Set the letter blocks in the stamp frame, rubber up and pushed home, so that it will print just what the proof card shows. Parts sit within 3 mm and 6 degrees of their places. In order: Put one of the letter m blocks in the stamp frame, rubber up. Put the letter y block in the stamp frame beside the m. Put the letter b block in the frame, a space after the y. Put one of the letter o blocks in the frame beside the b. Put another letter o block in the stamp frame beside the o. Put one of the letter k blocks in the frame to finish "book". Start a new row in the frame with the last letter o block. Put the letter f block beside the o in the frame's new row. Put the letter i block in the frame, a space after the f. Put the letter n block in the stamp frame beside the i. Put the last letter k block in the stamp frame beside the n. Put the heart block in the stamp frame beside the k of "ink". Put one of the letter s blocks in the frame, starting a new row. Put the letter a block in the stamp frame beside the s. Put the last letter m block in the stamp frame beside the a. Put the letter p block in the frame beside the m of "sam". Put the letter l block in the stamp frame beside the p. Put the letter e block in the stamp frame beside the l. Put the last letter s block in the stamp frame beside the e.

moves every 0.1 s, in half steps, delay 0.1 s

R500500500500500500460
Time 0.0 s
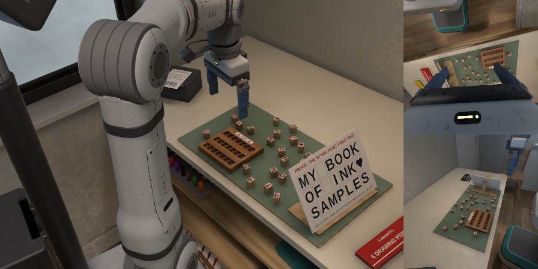C538 R506650459500600500447500585110e473573375

R517506507500490500460
R543518519500474500460
R565544530500456500460
R579574535500442500460
R576596534500434500460
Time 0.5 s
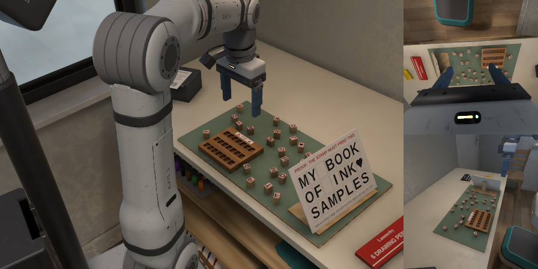C538 R520662465500600500421500562072e479574385

R567608528500430500460
R556616524502430499463
R548620520502432499500
R538626515502432499500
R528628512502432499500
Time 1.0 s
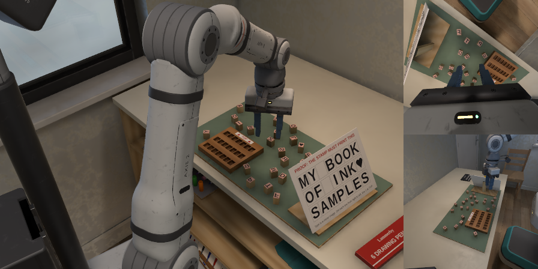C538 R532690471499600500400499510031e492581405

R517612507502440499500
R510588503500454497500
R503554500500470497500
hold
hold
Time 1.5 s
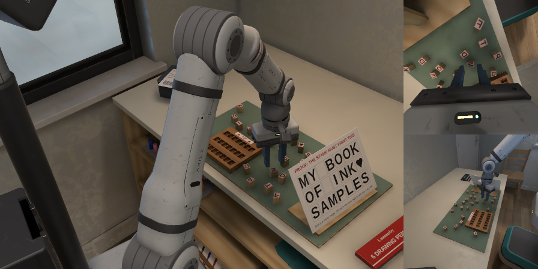C538 R535709472500600500403500474030e499587415

hold
hold
R500524500
R498546501
R498546501
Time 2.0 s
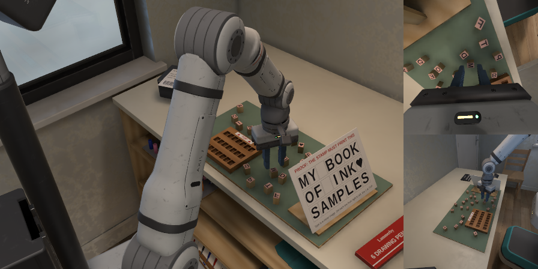C538 R535715472500600500403500474030e500589417

R500528500500500500470
R499512498
R500506500
hold
hold
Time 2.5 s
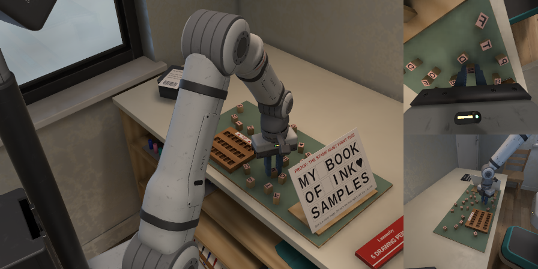C538 R535718472500600500403500474018e502591420

hold
hold
R500468500
R501440502500504500500
R497436507500522500500
R492454513500544500500
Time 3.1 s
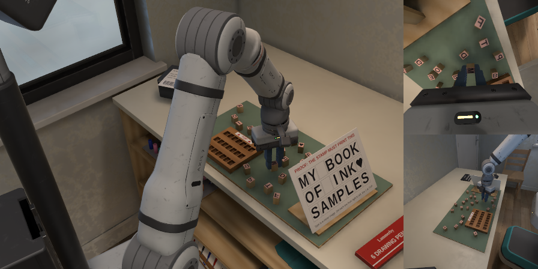C538 R535708472500600500402500480018e499587415

R488474521500568500500
R485488523500582500500
R484496526501590502500
R484500529501590502500
R483500527500590500500
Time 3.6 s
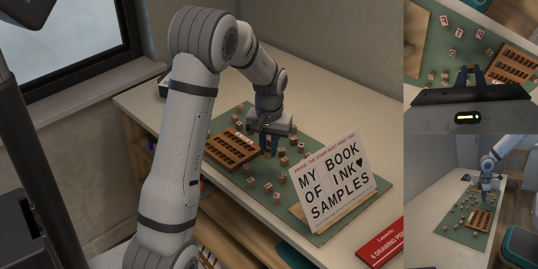C538 R531705479500600500418500557018e496587416

R483500527500590500500
R484500526500592500500
R484500526501592502500
R484500526501592502500
R484500526500592500500
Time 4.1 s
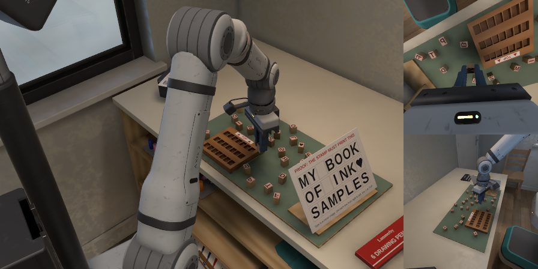C538 R527705486500600500479500598018e495589421

R484500526500590500500
R483500527500590500500
R483500527500592500500
R486502525500588500500
R488504521500572500500
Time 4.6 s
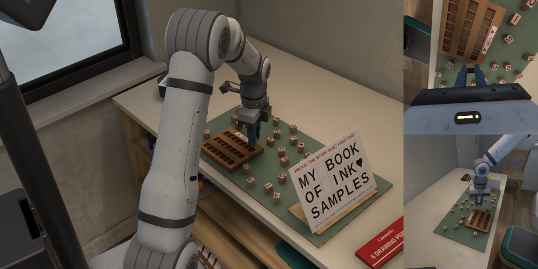C538 R523705493500600500558500582018e494592425

R490506514502552499500
R496502508502530499500
hold
R500500500
hold
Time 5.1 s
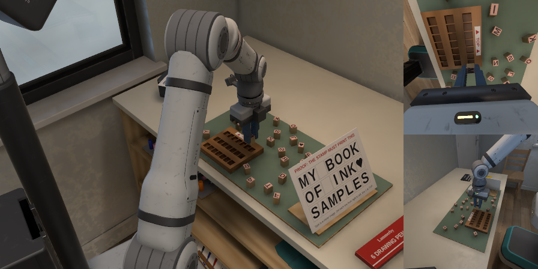C538 R521706495500600500577500564018e493592426

R500502500
R501512502
R503524500500498500500
R502526499
R500520500
R500514500
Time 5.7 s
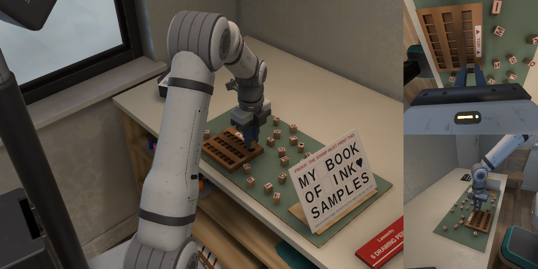C538 R522710495500600500576500565018e494594428

R500514500
R500518500
R500520500
R500514500
hold
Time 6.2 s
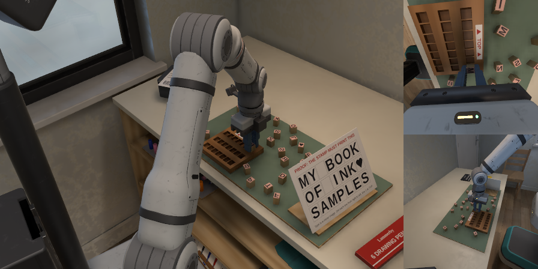C538 R522715495500600500576500565018e495596430

hold
R500502500498500501512
hold
R500500500500500500500
hold
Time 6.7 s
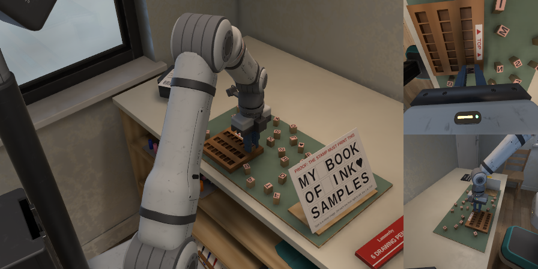C538 R522715495500600500576500565027e495596430

hold
hold
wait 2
R499480498
R498464501500496500500
R489464508500478500500
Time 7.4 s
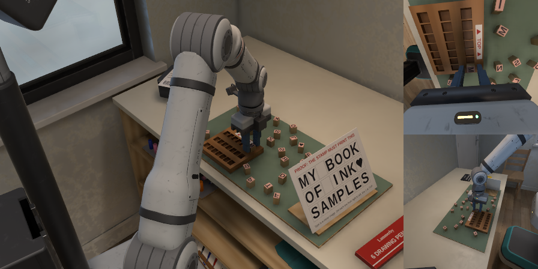C538 R522711495500600500575500566030e494595429

R476480515500456500500
R465492523500434500500
R459496525500418500500
R456498529500412500500
R455500530500410500500
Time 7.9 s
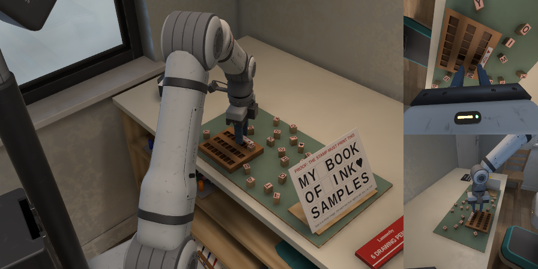C538 R513708501500600500524500597030e490595430

R455500530500410500500
R454500528500410500500
R455500530500412500500
R455500527500412500500
R456500529500410500500
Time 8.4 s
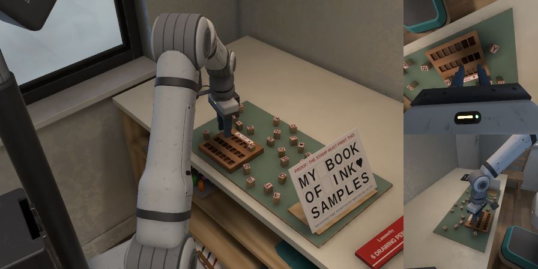C538 R500708509501600500439500579030e485597435

R454500528500410500500
R455504530501410502500
R456510529500414500500
R465514523500428500500
R474514516500448500500
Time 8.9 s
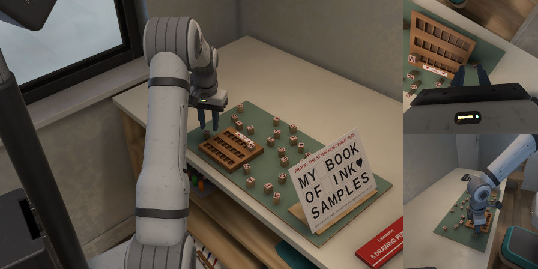C538 R489710517500600500401500517030e480601439

R486508508500472500500
hold
hold
R502500499
hold
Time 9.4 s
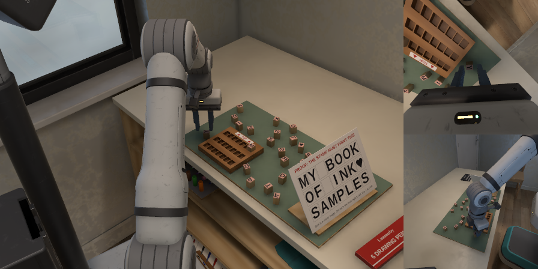C538 R488711517500600500400500509030e479602441

hold
R504506502
R506512505
R505518504
R501520502
R500520500
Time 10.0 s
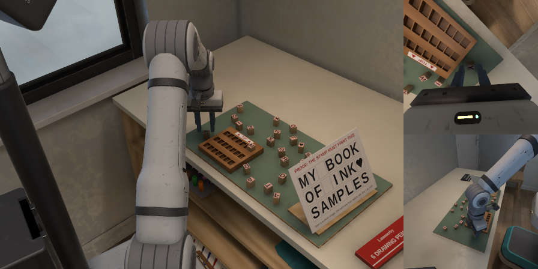C538 R489715518500600500400500510030e479604442

R500520500500500500470
R500514500
hold
hold
R499500498
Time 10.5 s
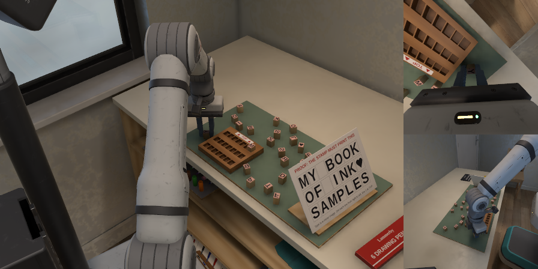C538 R489718518500600500400500510019e480605444

hold
hold
R500500500
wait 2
R500470500
R502442499500502500500
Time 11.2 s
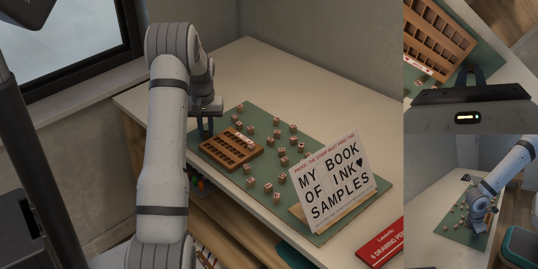C538 R489714518500600500400500510018e479604443

R510438493500522500500
R521460488500544500500
R530480484500566500500
R535490477500582500500
R539496475500588500500
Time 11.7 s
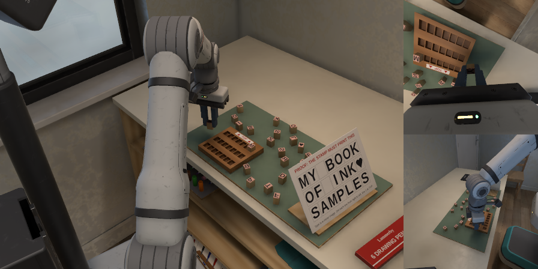C538 R495706514500600500415500552018e482599437

R541498475500590500500
R541498475500590500500
R540498477500590500500
R539500475500590500500
R539500475500590500500
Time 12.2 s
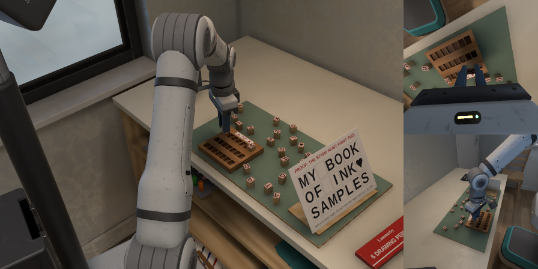C538 R506706507500600500489500599018e486596433

R540500474500590500500
R539500475500590500500
R540500477500590500500
R537502476500586500500
R532504480500572500500
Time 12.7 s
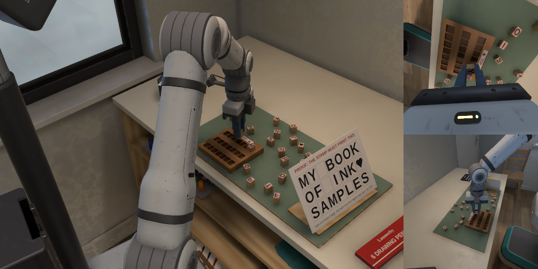C538 R515706501500600500558500581018e491594430

R524504485499552498500
R511502492499528498500
hold
R500500500
hold
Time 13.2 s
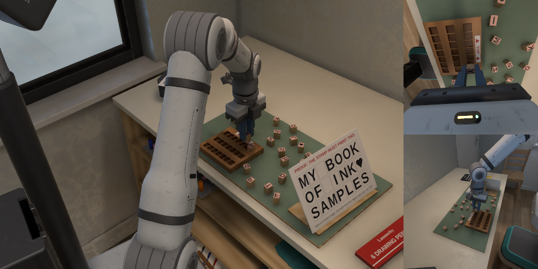C538 R519707499500600500576500565018e492594429

R500504500
R499516498
R499530498501502502500
R500530500
R502522499
R500518500
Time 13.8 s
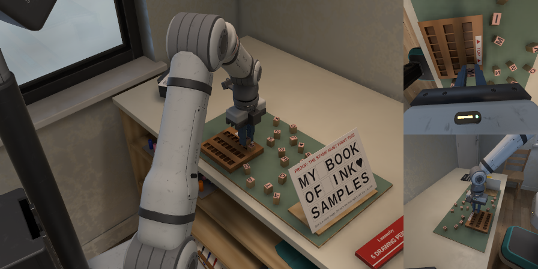C538 R519713499500600500577500564018e493596431

R500520500
R500516500
hold
hold
R500502500500500500512
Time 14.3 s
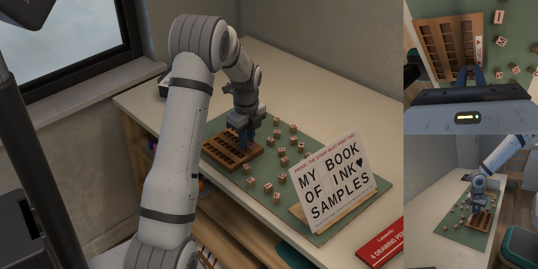C538 R519715499500600500577500564018e494597432

R500500500
hold
hold
hold
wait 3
R500480500500500500495
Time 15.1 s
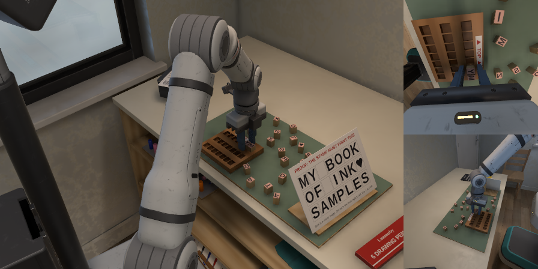C538 R519715499500600500577500564030e494597432

R499462498500496500500
R498464487500480500500
R499480474500460500500
R499492461500442500500
R499494454500428500500
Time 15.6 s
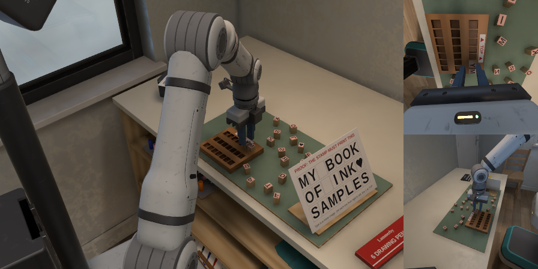C538 R518709495500600500562500578025e492592426

R498498450499422498500
R497500448499420498500
R496504449500420500500
R497508451498422501500
R498514460498436501500
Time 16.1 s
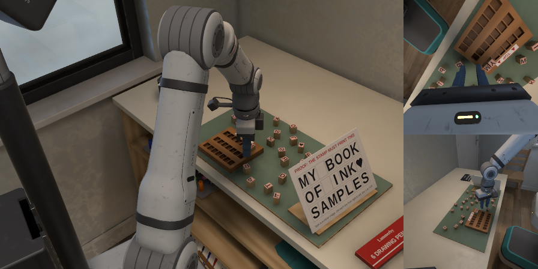C538 R518709482500600501496499600025e491587419

R499514471500454500500
R500508486500476500500
hold
R500500500
hold
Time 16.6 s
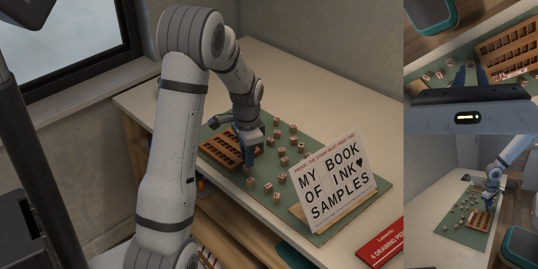C538 R517711477500600500468500595025e492587418

R500500500
R501506502
R503514500
R503520500
R500522500
R500520500
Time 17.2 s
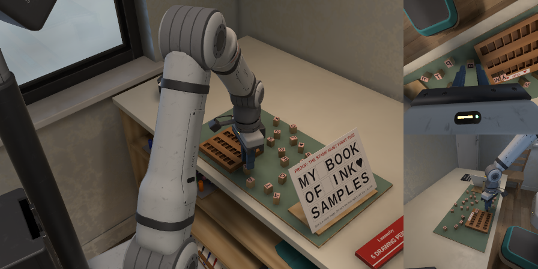C538 R518714477500600500468500595025e493588420

R500516500
R500512500
R500508500
hold
hold
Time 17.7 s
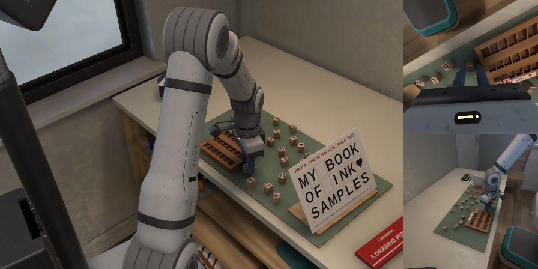C538 R518718477500600500468500595025e493590422

R500498500500500500475
R500500500
hold
hold
hold
hold
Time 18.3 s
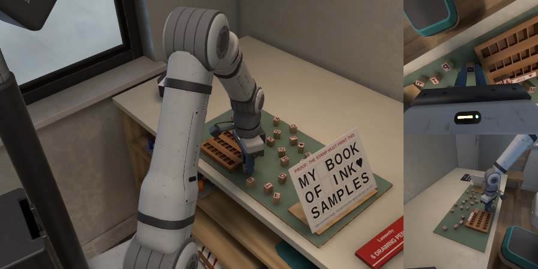C538 R518718477500600500468500595018e493590422

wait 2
R500470500
R500442503500502500500
R496440515500518500500
R495462531500540500500
R493480549500560500500
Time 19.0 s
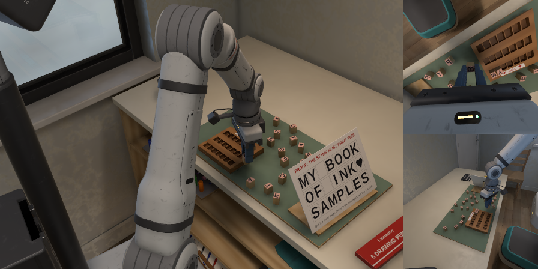C538 R517707482500600500487500599018e491587418

R490488559500572500500
R488494563500578500500
R489500564500578500500
R489502564500578500500
R490504561500576500500
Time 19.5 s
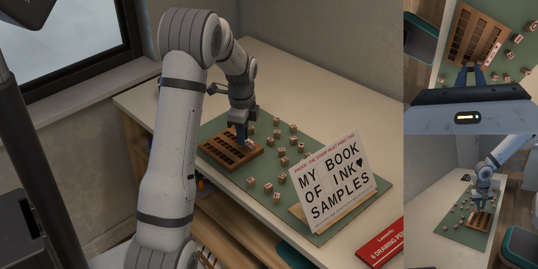C538 R515706497500600499549501587018e490592427

R492504550502564499500
R494504536503546500500
R497502520503524500500
R500500507500508500500
R500500500500502500500
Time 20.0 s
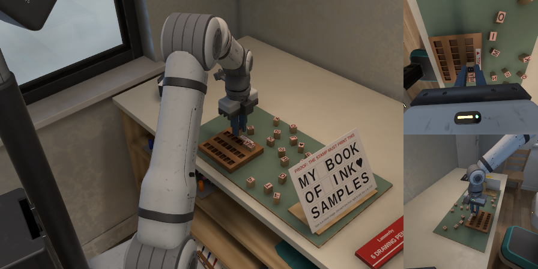C538 R514707505500600500576500565018e490596432

hold
R499502498
R499516498
R500530500
R500530500
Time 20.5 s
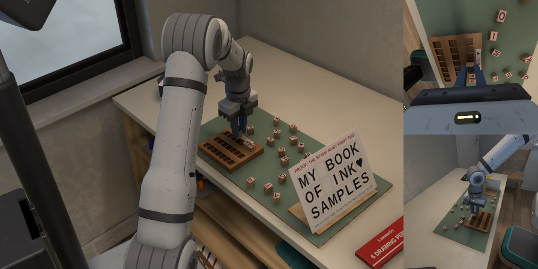C538 R514710505500600500576500564018e491597433

R502522499
R502518499
R500520500
hold
R499504498
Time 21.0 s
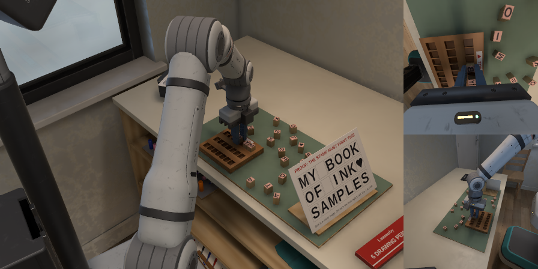C538 R514715505500600500576500565018e491599435

hold
hold
R500502500498500501512
hold
hold
R500498500
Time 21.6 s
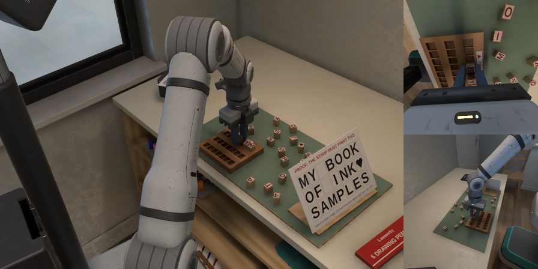C538 R514715505500600500576501564030e492600436

hold
hold
hold
hold
R499480498
R504462502502502499500
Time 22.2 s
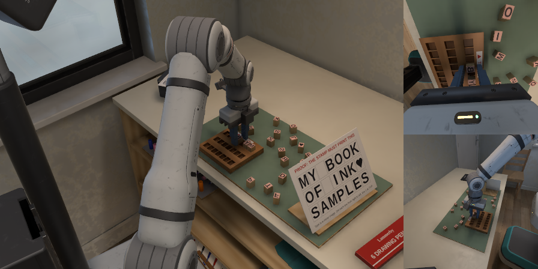C538 R514714505500600500576500565030e491599435

R530464511502512499500
R562480525500524500500
R596494538498534501500
R616500545500542500500
R624504547500546500500
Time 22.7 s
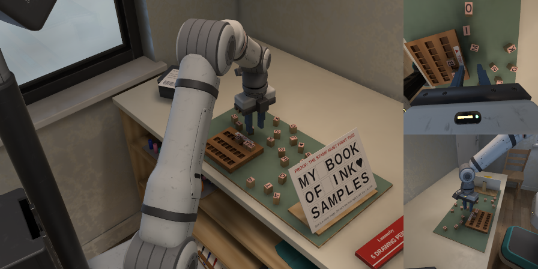C538 R532708512500600500589500545030e500604438

R621508546500544500500
R600514537499536498500
R572518525500526497500
R536512513502514499500
R512504506
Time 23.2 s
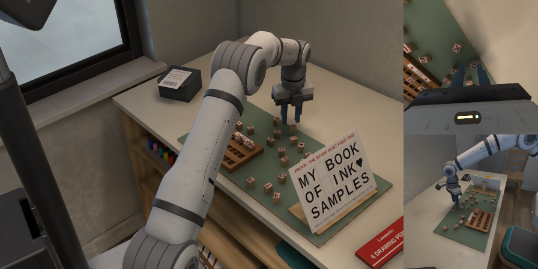C538 R555711520500600500598500518030e512620445

hold
hold
R502514499
R505526497
R503530498
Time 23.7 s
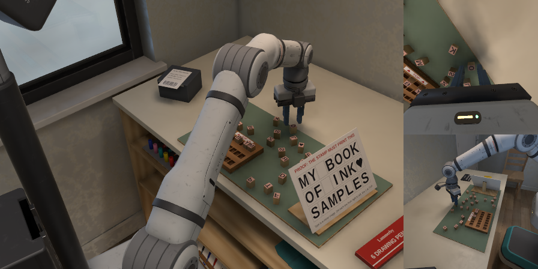C538 R555714520500600500598500518030e513621446

R502522499500502500470
R499512498
hold
R500500500
hold
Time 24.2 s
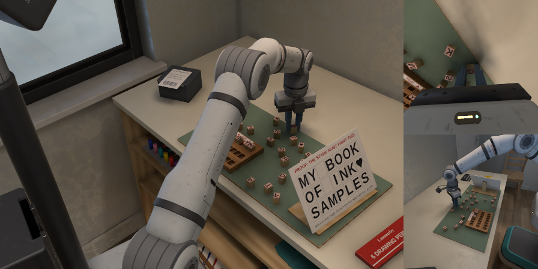C538 R555717520500600500599500517018e513622446

hold
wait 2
R500470500
R494442499500498500500
R474440494500490500500
R446462487500482500500
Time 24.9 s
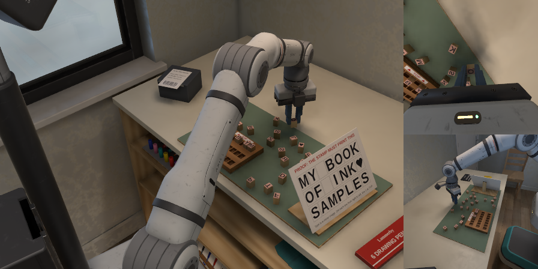C538 R553709519500600500598500520018e511617444

R420480481500474500500
R402486476500468500500
R397494475500466500500
R394498475498464501500
R394500475498464501500
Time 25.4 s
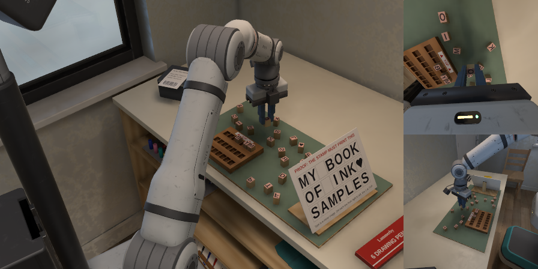C538 R529706514500600500589500546018e498604438

R398500474500466500500
R417504480500474500500
R441504486498480501500
R468504493
hold
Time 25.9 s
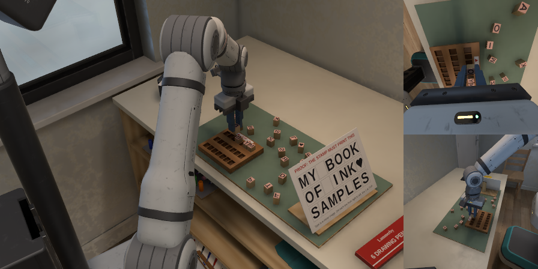C538 R510707510500600500576500564018e489598435

hold
hold
hold
R502516499500498500500
R502530499
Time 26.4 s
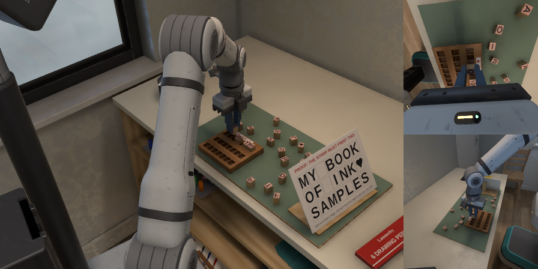C538 R510708509500600500576500565018e489599435

R502532499
R500522500
R500518500
R500520500
R500514500
